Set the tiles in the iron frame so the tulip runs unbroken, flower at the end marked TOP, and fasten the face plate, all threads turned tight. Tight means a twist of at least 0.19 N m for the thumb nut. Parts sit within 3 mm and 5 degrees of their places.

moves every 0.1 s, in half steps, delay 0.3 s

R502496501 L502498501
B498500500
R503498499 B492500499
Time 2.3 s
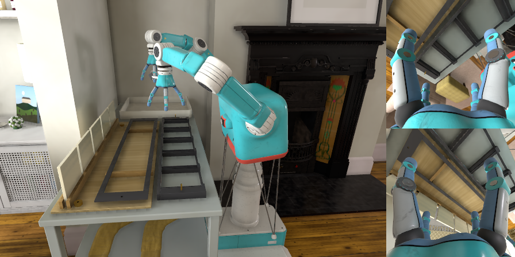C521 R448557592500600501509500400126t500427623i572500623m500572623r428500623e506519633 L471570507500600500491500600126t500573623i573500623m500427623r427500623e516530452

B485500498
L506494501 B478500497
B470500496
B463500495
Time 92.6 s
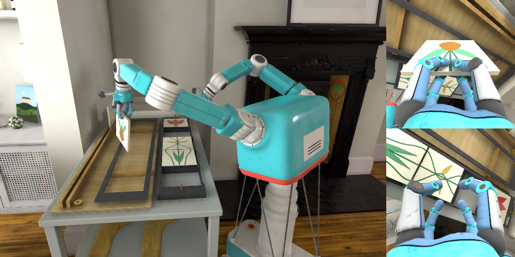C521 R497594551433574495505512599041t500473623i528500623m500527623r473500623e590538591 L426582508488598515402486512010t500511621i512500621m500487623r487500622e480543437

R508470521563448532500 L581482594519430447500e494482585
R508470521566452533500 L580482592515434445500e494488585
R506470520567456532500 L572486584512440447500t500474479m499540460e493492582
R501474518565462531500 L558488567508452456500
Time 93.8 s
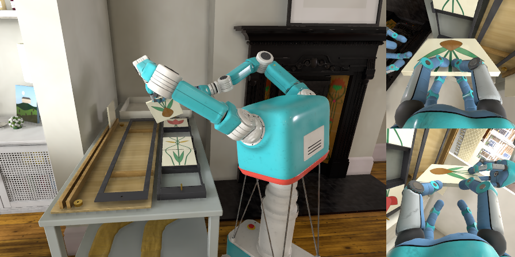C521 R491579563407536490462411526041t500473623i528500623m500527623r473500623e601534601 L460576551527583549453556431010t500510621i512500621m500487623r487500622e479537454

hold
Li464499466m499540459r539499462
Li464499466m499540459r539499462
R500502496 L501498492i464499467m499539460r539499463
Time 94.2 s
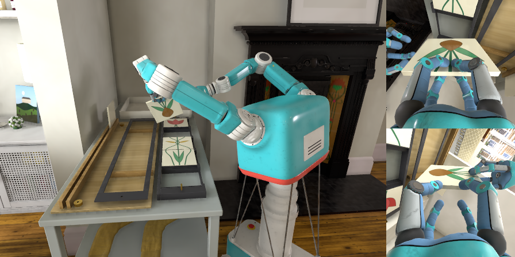C521 R490580562407536490462411526041t500473623i528500623m500527623r473500623e599535600 L460576551526583549453555432010t500510621i512500621m500487623r487500622e479537454

L501496492i464499466m499539459r539499462
L501496492i464499466m499539459r539499462
L501498494503500499500i464499466m499539459r539499462
Li464499466m499540459r539499462
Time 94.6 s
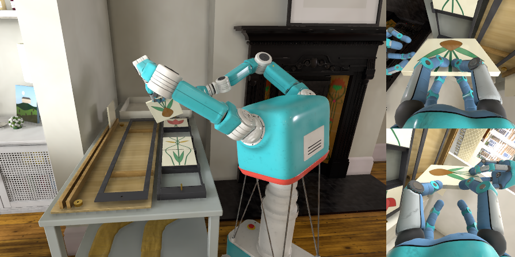C521 R489580562407536490462411526041t500473623i528500623m500527623r473500623e599535600 L459576551526583549453555432010t500510621i512500621m500487623r487500622e479537454

Li464499466m499540459r539499462
Li464499466m499540459r539499462 B500500502
Lt499474481i464499467m499540459r539499462 B500500507
Li464498467m499540459r539499462 B499500516
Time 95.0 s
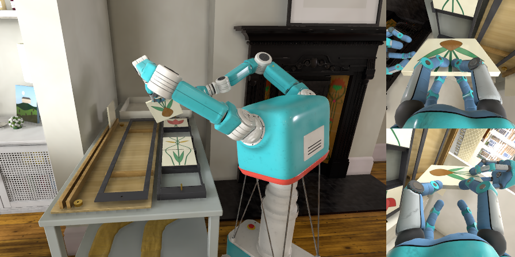C521 R489580562407536490462411526041t500473623i528500623m500527623r473500623e599535600 L459576551527583550453556432010t500510621i512500621m500487623r487500622e479537453

Li464498467m499540459r539499462 B498500529
R500500491 L502498490i464498467m499540459r539498462 B497500542
L499498488i464498467m499540459r539498462 B498499552
L492502492t499474481i464498467m499540459r539498462 B496501553
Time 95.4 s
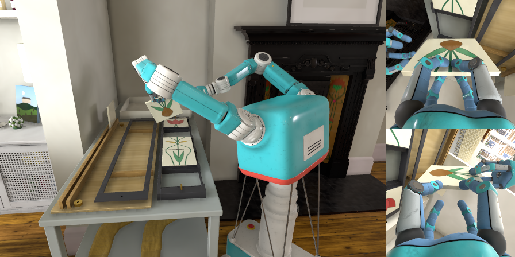C521 R489580561407536489462411526041t500473623i528500623m500527623r473500623e598535600 L459576550526583550453556431010t500511621i512500621m500487623r487500622e479537453

L476518505i464498467m499540459r539498462 B495504553
Li464498467m499540459r539498462 B496504563
R493504497 L490502498501498498500i464498467m499540459r539498462 B497504569
Lt499475481i464498467m499540459r539498462 B496507568
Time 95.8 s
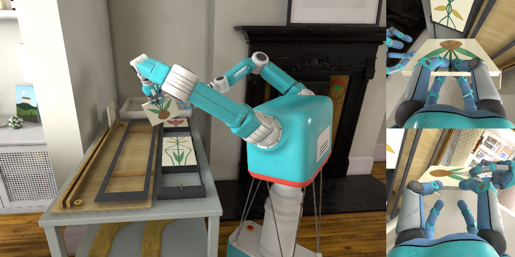C521 R485578543410536477460411520041t500473623i528500623m500527623r473500623e585536596 L457574527518583553462556426010t500511621i512500621m500487623r487500622e486538439

Lt499475481i464498467m499540459r539498462 B495510573
R495504498 L495502496t499475481i464498467m499540458r539498462 B495512582
Lt499475481i464498467m499540458r539498462 B495514584
L502498496t499475481i464498467m499540458r539498462 B495518582
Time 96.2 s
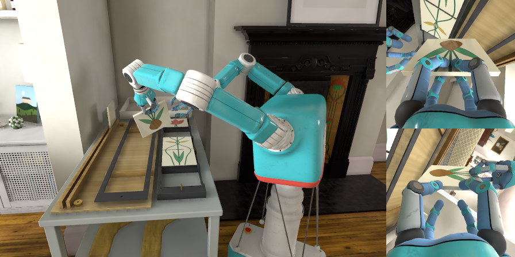C521 R478580519416536459456411512041t500473623i528500623m500527623r473500623e568537590 L454576498508583555479556420010t500511621i512500621m500487623r487500622e500539420

Lt499475481i464498467m499540458r539498462 B494521583
Lt499475481i464498467m499540458r539498462 B494524581
R499500497 Li464498467m499540458r539498462 B493528579
Li464498467m499540458r539498462 B493531577
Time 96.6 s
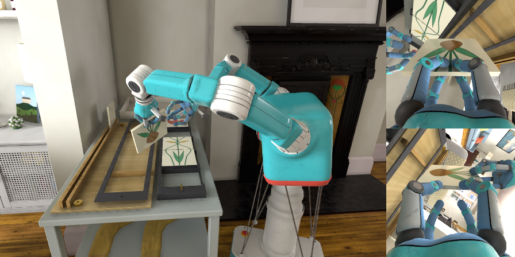C521 R478580487429536440454411500041t500473623i528500623m500527623r473500623e548538579 L460576461494583556500556417010t500511621i512500621m500487623r487500622e523539397

Lt499475482i464498467m499540458r539498462 B493534574
Lt499475482i464498467m499540458r539498462 B494537571
Lt499475482i464498467m499540458r539498462 B494540561
L499500497t499475482i464498467m499540458r539498462 B494544550
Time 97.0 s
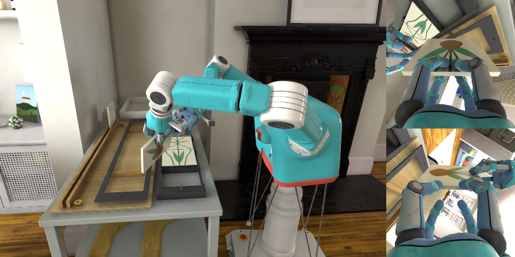C521 R485580458445536424455411489041t500473623i528500623m500527623r473500623e531538564 L474576428481583553520556419010t500511621i512500621m500487623r487500622e551539382

Lt499475482i464498467m499540458r539498462 B493546550
Lt499475482i464498467m499540458r539498462 B493547560
Lt499475482i464498467m499540457r539498461 B495548564
Lt499475482i464498467m499540457r539498461 B498550558
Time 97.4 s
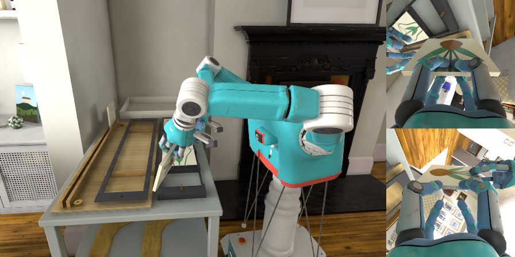C521 R493580440459536417458411482041t500473623i528500623m500527623r473500623e520538550 L487576409473583549533556424010t500511621i512500621m500487623r487500622e573539374

Lt499475482i464498467m499540457r539498461 B501552540
Lt499475482i464498467m499540457r539498461 B503554522
Lt499475482i464498467m499540457r539498461 B504555514
L503498497i464498467m499540457r539498461
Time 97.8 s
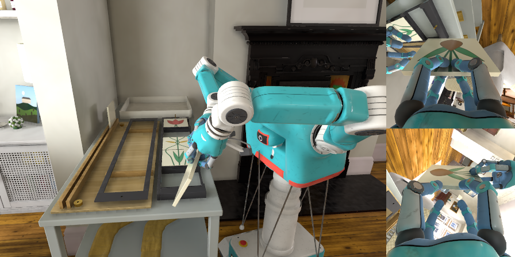C521 R505580425471537411461411476041t500473623i528500623m500527623r473500623e515538538 L503576392466583545543556430010t500511621i512500621m500487623r487500622e594539372

R501500498 Li464498467m499540457r539498461
R497500501 Lt499476482i464498467m499540457r539498461
Lt499476482i464498467m499540457r539498461
Li464498467m499540456r539498461
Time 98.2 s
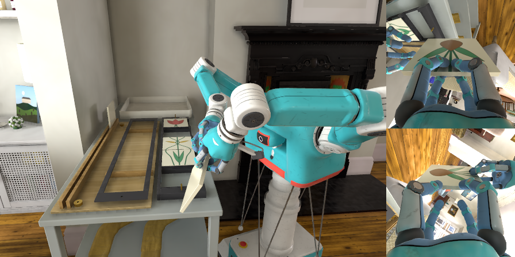C521 R508580421475536410462411475041t500473623i528500623m500527623r473500623e513537533 L507576389464583543546556431010t500511621i512500621m500487623r487500622e600539372

Li464498467m499540456r539498461
Lt499476483i464498467m499540457r539498461
Lt499476483i465498467m499540457r539498461
Lt499476483i465498467m499540456r539498461
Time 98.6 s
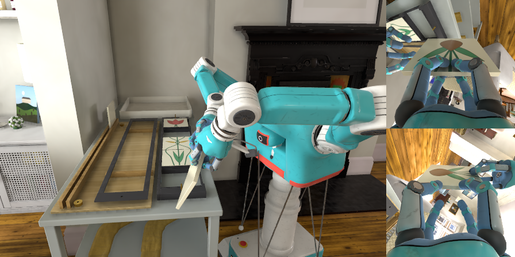C521 R506580423473536411461411475041t500473623i528500623m500527623r473500623e514537535 L505576391465583544545556430010t500511621i512500621m500487623r487500622e597539372

Lt499476483i465498467m499540456r539498461
R500502496 Lt499476483i465498467m499540456r539498461 B500500500
R497504488499500497500 Lt499476483i465498467m499540456r539498461
R503506479498498495500 Lt499476483i465498467m499540456r539498461
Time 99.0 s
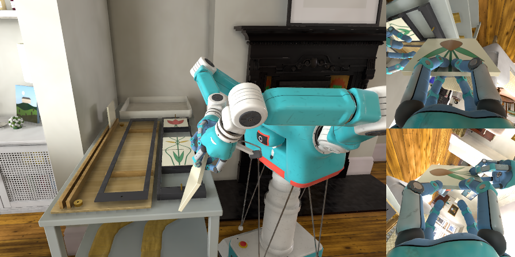C521 R507580422474536410462411475041t500473623i528500623m500527623r473500623e513537534 L507576390464583543546556431010t500511621i512500621m500487623r487500622e599539372

R483506479496502494500 L494498508t499476483i465498467m499540456r539498461
R475516478498502495500 L486504507500502500500t499476483i465498467m499540456r538498462
R497508468 L503498499t499476483i465497467m499540456r538498462
R504506465500498500500t500504500i496500500m500496500r505500500 L514496493t499476483i465497467m499540456r538498462
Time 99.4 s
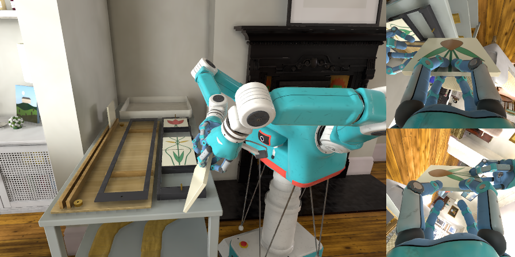C521 R507581419476536410460412476041t500473623i528500623m500527623r473500623e514539532 L508576389464583543546556431010t500511622i512500621m500487623r488500622e602539372

R499510471 L510498493502498501500t499476483i465497467m499540456r539498462
R498508480t500504500i496500500m500495500r505500500 L505500493t499476483i465497467m499540456r539498462
Rt500504500i496500500m500495500r505500500 Lt499476483i465497467m499540456r539498462
Rt500504500i496500500m500495500r505500500 Lt499476483i465497467m499540456r538498462
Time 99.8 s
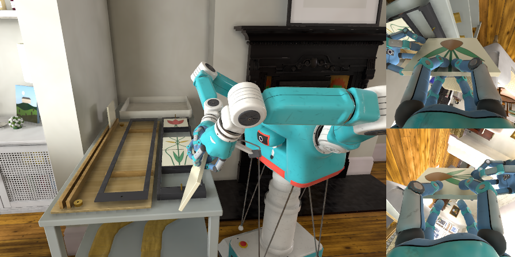C521 R504583414476536410458412477038t500475623i526500623m500526623r474500623e514542528 L506576390464583543545556431010t500511622i512500621m500487623r488500622e599539372

R501500498t500504500i496500500m500495500r505500500 Li465497468m499540456r538498462
Rt500504500i496500500m500495500r505500500 Li465497468m499540456r538498462
Rt500504500i496500500m500495500r505500500 Li465497467m499540455r538498462
Rt500504500i496500500m500495500r505500500 Li465497467m499540455r539498461
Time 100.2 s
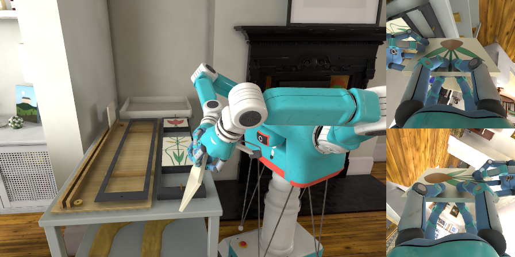C521 R504584412476536410458412477027t500480623i522500623m500520623r480500623e514543526 L506576390464583543546556431010t500511622i512500621m500487623r488500622e599539372

Rt500504500i496500500m500495500r506500500 Li465497467m499540455r539498461
R502500496t500499500i496500500m500495500r506500500 Li465497467m499540455r539498461
Ri495500500m500499500r501500499 L503500499t499476484i465497468m499540456r539498462
Rt500511495i486500493m500486492r515500491 Li465497467m499540455r538497462
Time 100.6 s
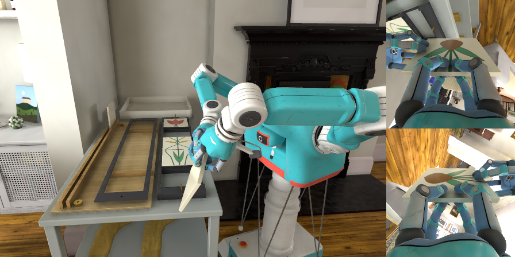C521 R504584412476536410458412476018t500484623i517500623m500515623r485500624e514543526 L506576390464583543546556431010t500511622i512500621m500487623r488500622e599539372

Rt500524486i471500479m500471478r530500477 Li465497467m499540455r539497461
Rt500531477i461500462m500461461r540500460 Li465497467m499540455r539498461
R502500495m500462462 Li465497467m499540455r539498461
Rr539500461 Lt499476483i465497467m499540455r539497461
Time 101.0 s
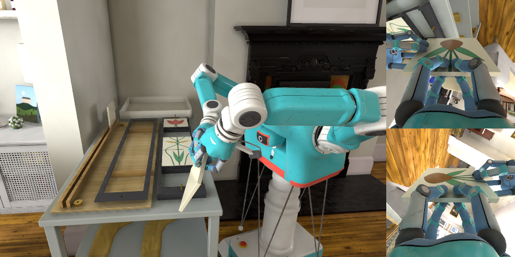C521 R504584412476536410458412477013t500485622i514500623m500512623r488500623e514543526 L506576390464583543546556431010t500511622i512500621m500487623r488500622e599539372

R502500495 Li465497467m499540455r539497461
Li465497468m499540455r539497461
Lt499476484i465497468m499540455r539497461
R502500496500498500500 L502502501t499479486i468498473m499537463r535498468
